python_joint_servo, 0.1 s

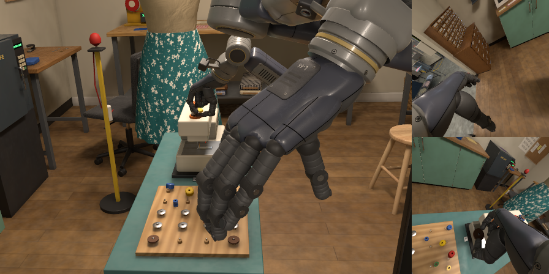R joints 66 23 -58 117 0 -97 44, 444 -340 245, 9 9 -99, 69 -72 0, 14, tips 17 26 107, 18 65 108, 7 45 63, -10 43 56, -22 42 51. L joints -3 105 73 106 -72 -99 -83, 379 470 451, 0 0 -100, -96 -29 0, 96, tips 15 12 123, 21 -106 124, 4 -106 125, -13 -107 122, -28 -104 102. Torso joints 672. Base. Camera 437 805 661, 0 -92 -39, -100 2 -4
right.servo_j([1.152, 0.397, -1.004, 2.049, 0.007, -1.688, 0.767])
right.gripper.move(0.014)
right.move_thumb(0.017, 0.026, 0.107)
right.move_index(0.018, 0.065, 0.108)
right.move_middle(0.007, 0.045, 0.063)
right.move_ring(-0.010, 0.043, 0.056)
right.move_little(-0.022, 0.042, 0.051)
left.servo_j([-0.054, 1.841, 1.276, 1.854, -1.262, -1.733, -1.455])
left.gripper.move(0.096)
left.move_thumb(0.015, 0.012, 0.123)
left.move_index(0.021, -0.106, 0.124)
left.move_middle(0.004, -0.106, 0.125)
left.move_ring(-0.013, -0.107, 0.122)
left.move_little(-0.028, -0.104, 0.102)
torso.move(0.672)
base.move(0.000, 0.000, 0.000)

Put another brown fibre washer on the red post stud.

right.servo_j([1.193, 0.490, -0.915, 1.993, 0.093, -1.697, 0.742])
right.gripper.move(0.000)
right.move_thumb(0.018, 0.035, 0.104)
right.move_index(0.020, 0.054, 0.103)
right.move_ring(-0.011, 0.042, 0.056)
left.servo_j([-0.055, 1.841, 1.275, 1.854, -1.263, -1.733, -1.455])
